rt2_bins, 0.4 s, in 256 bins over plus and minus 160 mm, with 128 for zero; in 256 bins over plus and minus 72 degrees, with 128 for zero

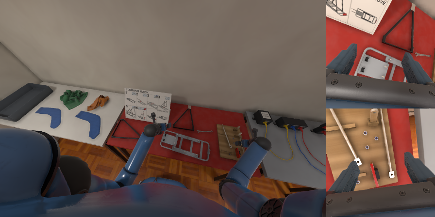R 486 -529 112, 35 -21 -92, -4 -98 20, 94. L 505 77 188, 63 -22 -75, 5 -95 32, 94. Base. Camera 105 12 902, 61 10 -78, 17 -99 0

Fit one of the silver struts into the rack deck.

0 155 154 101 134 144 138 140 95 164 157 133 140 136 0 128 128 128
